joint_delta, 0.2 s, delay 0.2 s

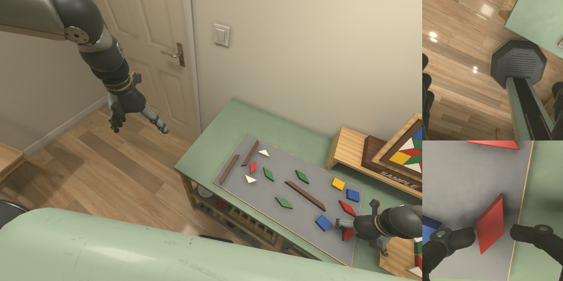R joints 60 90 -101 115 -52 -16 -145, 296 -471 28, 0 0 -100, -26 -96 0, 33, tips 0 -26 129, 23 103 129, 0 25 131, -23 102 129. L joints -31 134 33 127 -61 25 -112, 427 287 321, 0 0 -100, 0 -100 0, 126, tips 0 76 145, 23 -74 147, 0 -74 147, -23 -74 147. Torso joints 866. Base. Camera 125 11 732, 57 10 -82, 17 -99 0

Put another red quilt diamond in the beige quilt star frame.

R495495497495510498498497t500502500i500500500m500498500r500499501 B500500500
